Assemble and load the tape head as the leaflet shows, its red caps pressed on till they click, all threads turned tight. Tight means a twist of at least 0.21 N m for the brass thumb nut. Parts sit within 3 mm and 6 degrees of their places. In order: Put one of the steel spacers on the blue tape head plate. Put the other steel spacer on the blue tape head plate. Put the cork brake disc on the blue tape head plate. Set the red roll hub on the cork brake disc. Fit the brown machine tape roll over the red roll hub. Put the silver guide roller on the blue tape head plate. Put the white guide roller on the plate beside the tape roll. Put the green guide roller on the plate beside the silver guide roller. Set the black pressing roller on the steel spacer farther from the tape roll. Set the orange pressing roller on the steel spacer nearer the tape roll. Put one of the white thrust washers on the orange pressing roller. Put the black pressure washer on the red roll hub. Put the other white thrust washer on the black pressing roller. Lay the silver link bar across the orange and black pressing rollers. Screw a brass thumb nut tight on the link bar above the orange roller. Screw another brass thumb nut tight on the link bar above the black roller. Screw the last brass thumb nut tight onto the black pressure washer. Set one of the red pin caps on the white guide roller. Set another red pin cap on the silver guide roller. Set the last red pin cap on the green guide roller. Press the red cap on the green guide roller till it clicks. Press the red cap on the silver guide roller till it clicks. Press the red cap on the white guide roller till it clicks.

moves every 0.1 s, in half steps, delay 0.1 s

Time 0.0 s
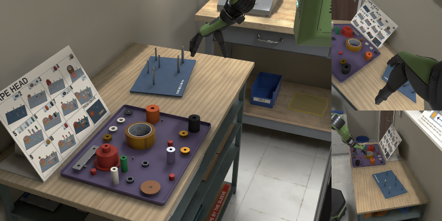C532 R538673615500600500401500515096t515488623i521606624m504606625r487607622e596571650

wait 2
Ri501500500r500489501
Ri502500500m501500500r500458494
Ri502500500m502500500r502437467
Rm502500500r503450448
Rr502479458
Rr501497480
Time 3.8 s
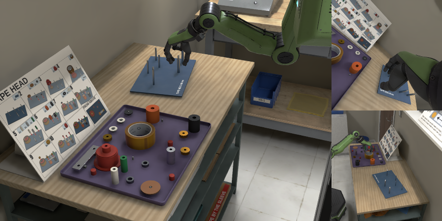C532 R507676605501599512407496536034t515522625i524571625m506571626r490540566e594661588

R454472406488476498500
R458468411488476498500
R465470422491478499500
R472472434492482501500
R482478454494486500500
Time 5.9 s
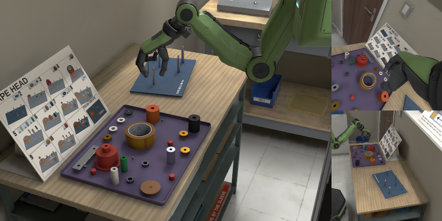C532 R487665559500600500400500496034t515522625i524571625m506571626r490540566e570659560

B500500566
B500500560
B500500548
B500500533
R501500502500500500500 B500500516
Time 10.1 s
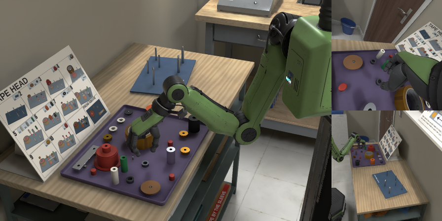C532 R482714529500600500404500473034t515522625i524571625m506571626r490540566e562708549

hold
hold
R501510502500502500500
R499520503
R499532503500502500500
R499538503500502500500
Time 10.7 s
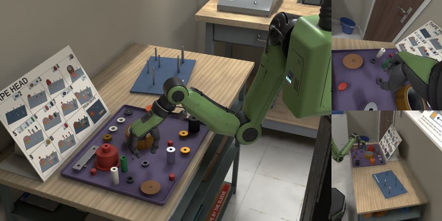C532 R482718529500600500403500474034t515522625i524571625m506571626r490540566e565709550

R500536500
R500528500
R500518500
R500512500
hold
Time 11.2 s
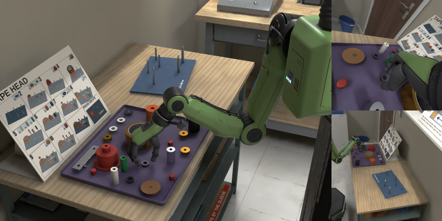C532 R482725529500600500403500474034t515522625i524571625m506571626r490540566e568710551

hold
hold
R500502500
R500506500
R500510500
R500510500
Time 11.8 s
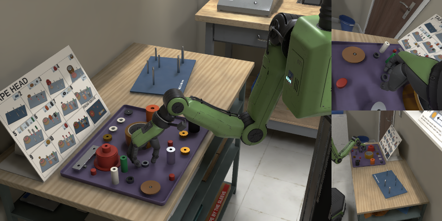C532 R482726529500600500403500474034t515522625i524571625m506571626r490540566e568711551

R500508500
R500512500
R500500500t500501499
hold
hold
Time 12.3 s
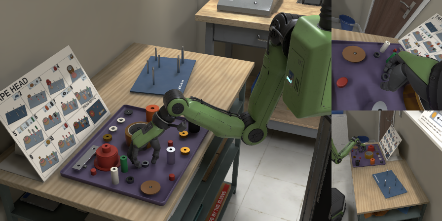C532 R482727529500600500403500474033t515523624i524571625m506571626r490540566e568711551

hold
Rt500500501
hold
Rt500504500i500496500m500494499
Rt500506500m500495500
Ri500496500m500495500
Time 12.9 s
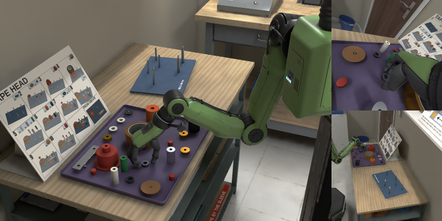C532 R482727529500600500403500474029t515525624i524569625m506568625r490540566e568711551

Rt500505500i500496500m500495500
Rt500505500i500496500m500495500
Rt500505500i500495500m500495500
Rt500500499i500495500m501500500
Rt500503499i500499500m500498499
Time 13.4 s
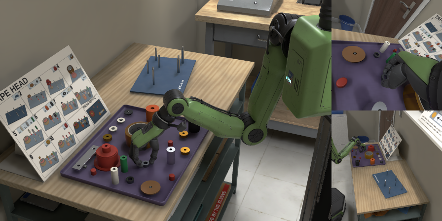C532 R482727529500600500403500474019t515529625i524563626m506563626r490540566e568711551

Rt501510497i499498499m500496498r500500499
Rt501514497i499497499m500494498r500500497
hold
Ri499495498r500500497
Rr500500497
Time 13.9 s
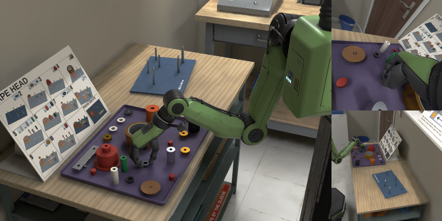C532 R482727529500600500403500474017t515531625i524563626m507563626r490540563e568711551

Rm499493497
Rr500501497
R500498500t501512497
R500488500i499494499r500501497
R500474500
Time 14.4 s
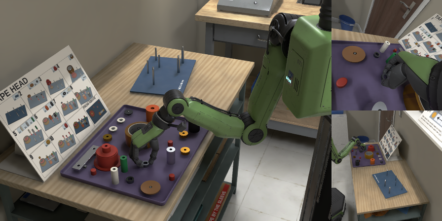C532 R482726529500600500403500474017t516531625i524563625m506562625r490541559e568710551

R500456500t500513496r500501498
R498442507499504498500i499494498
R495430526499512498500r500501499
R492428546500520500500i499493498r500501499
R490438562500528500500t500513496
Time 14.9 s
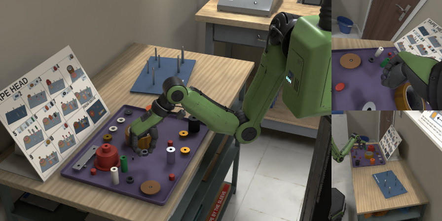C532 R481712533500600500402500480016t516531624i524563625m506562625r490543556e559708554

R488452572500534500500t500514496m500493497
R486462574500536500500
R487472576500536500500
R486478574502536499500
R486482574502536499500
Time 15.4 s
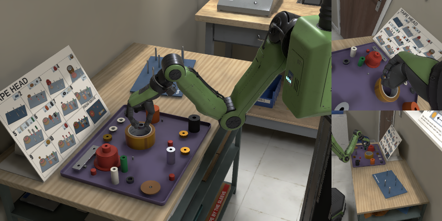C532 R478700554500600500401500516016t516531624i524563625m506562625r490543556e551703569

R486486574500538500500
R488490574500538500500
R488492574502536499500
R488494574502536499500
R488496574500536500500
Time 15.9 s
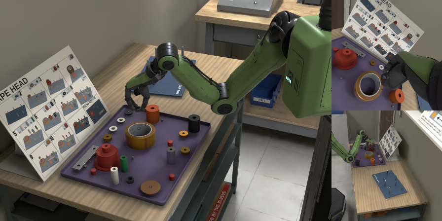C532 R475698571500600499411501545016t516531624i524563625m506562625r490543556e547697583

R488498574501536502500
R488498574501536502500
R487500576502536499500t499514496
R487500576502536499500
R487500576500536500500
